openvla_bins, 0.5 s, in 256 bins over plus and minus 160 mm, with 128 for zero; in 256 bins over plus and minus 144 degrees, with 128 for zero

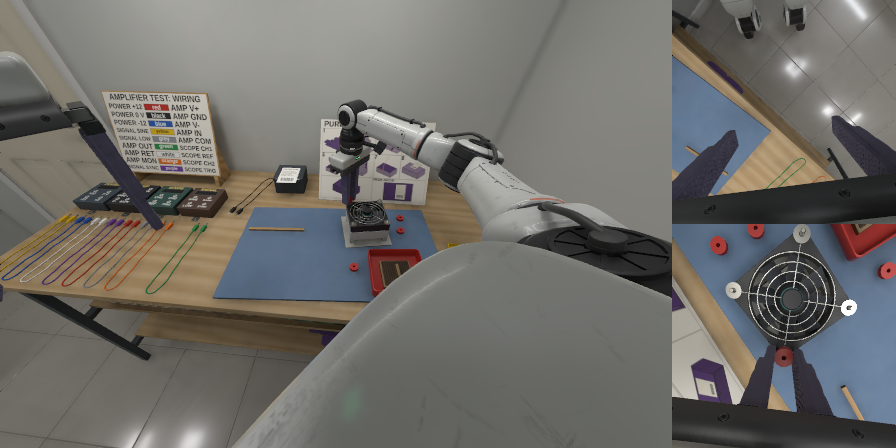R 43 -84 737, 0 73 68, -65 52 -56, 23. L -280 27 244, 0 73 68, -69 50 -53, 128. Base. Head -47 43. Camera 549, 0 -73 -68

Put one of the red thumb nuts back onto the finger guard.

128 128 128 128 166 163 0 128 128 128 128 128 128 255 128 128 128 128 128
